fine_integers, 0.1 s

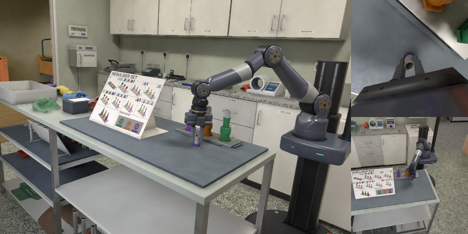R 569 -322 38, 0 0 -100, -79 61 0, 23. Base. Camera 1486 324 421, -74 -63 -25, -66 75 6
56918,-32247,3849,13860,-28155,-11,2296,0,0,0

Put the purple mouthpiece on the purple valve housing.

56945,-32351,4851,13863,-28164,6,1068,-3,-22,-1
